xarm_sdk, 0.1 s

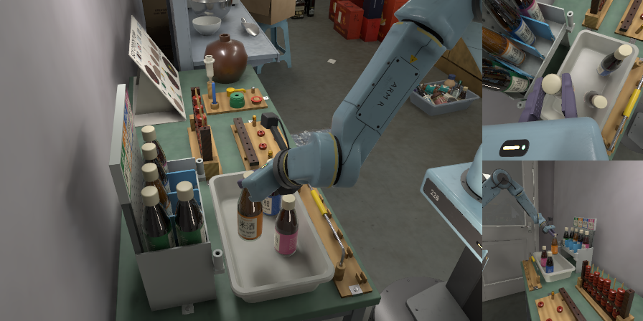R 649 -14 248, 47 -65 -59, -81 -58 -1, 27. Base. Camera 781 545 726, -15 -78 -61, -98 20 -2
arm.set_servo_cartesian([648.7, -14.5, 248.0, -179.4, -53.5, -54.6])
arm.set_gripper_position(317)
base.move(0.0, 0.0, 0.0)

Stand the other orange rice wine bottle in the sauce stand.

arm.set_servo_cartesian([649.6, -14.6, 264.3, -179.4, -53.5, -45.3])
arm.set_gripper_position(202)
base.move(0.1, 0.0, 0.0)
